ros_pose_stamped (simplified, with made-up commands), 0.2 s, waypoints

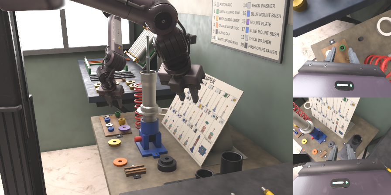R 543 -315 302, 29 51 -81, 86 -50 0, 29. L 270 263 80, 13 48 -86, 97 -26 0, 41. Base. Camera 424 -1138 575, 0 95 -31, 100 -1 -3
right_pose: {position: {x: 0.5431, y: -0.3152, z: 0.3017}, orientation: {x: -0.825, y: -0.473, z: -0.268, w: 0.156}}
right_gripper: {position: 0.0295}
left_pose: {position: {x: 0.2704, y: 0.2629, z: 0.0798}, orientation: {x: -0.767, y: -0.587, z: -0.206, w: 0.158}}
left_gripper: {position: 0.0410}
base: {forward: 0.0000, left: 0.0000, turn_left: 0.000}

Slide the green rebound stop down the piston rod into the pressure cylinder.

right_pose: {position: {x: 0.5430, y: -0.3152, z: 0.3016}, orientation: {x: -0.825, y: -0.472, z: -0.268, w: 0.156}}
left_pose: {position: {x: 0.2712, y: 0.2650, z: 0.0745}, orientation: {x: -0.767, y: -0.587, z: -0.206, w: 0.158}}
